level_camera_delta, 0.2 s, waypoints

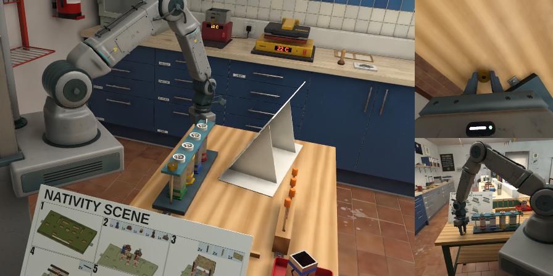R 27 698 1383, 1 100 1, 62 0 -79, 27. Base. Camera 714, 3 45 89, 100 -8 0

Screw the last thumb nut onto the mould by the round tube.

R500482498500493500473
